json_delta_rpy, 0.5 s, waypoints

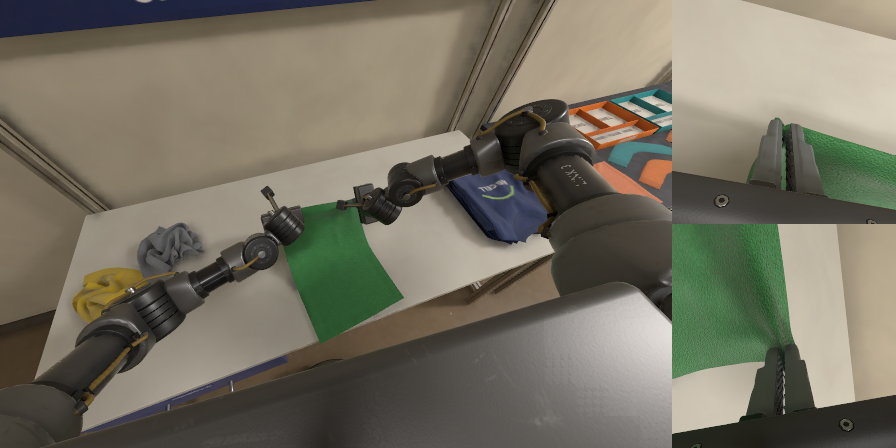R 612 -211 996, 71 5 -70, 70 5 71, 4. L 622 32 996, 74 6 -67, 8 -100 0, 6. Base. Head -14 54. Camera 123 -18 1604, 56 -14 -81, -25 -97 0

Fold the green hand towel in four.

{"right": {"position": {"x": 1.2, "y": -0.4, "z": -0.2}, "grip": 0.00}, "left": {"position": {"x": 4.3, "y": -0.1, "z": -0.3}, "rotation": {"roll": -0.1, "pitch": -0.5, "yaw": 0.0}, "grip": 0.07}, "base": {"forward": 0.1, "left": 0.0, "turn_left": 0.0}, "head": {"pan": -0.1, "tilt": 0.0}}
